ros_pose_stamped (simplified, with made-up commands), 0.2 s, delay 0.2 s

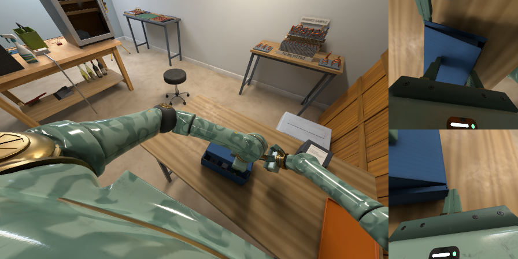R 533 -99 48, 24 70 -68, 95 -3 30, 0. L 424 -24 116, 26 0 -97, -97 1 -26, 56. Base. Camera 103 35 663, 56 29 -78, 46 -89 0
right_pose: {position: {x: 0.5332, y: -0.0990, z: 0.0477}, orientation: {x: -0.615, y: -0.679, z: -0.368, w: 0.159}}
right_gripper: {position: 0.0000}
left_pose: {position: {x: 0.4236, y: -0.0238, z: 0.1155}, orientation: {x: -0.696, y: 0.706, z: -0.092, w: 0.091}}
left_gripper: {position: 0.0556}
base: {forward: 0.0000, left: 0.0000, turn_left: 0.000}

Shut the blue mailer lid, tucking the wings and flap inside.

right_pose: {position: {x: 0.5362, y: -0.1151, z: 0.0622}, orientation: {x: -0.626, y: -0.677, z: -0.355, w: 0.154}}
right_gripper: {position: 0.0280}
left_pose: {position: {x: 0.4056, y: -0.0235, z: 0.0937}, orientation: {x: -0.703, y: 0.711, z: -0.002, w: 0.003}}
left_gripper: {position: 0.0962}
base: {forward: 0.0000, left: -0.0001, turn_left: 0.000}
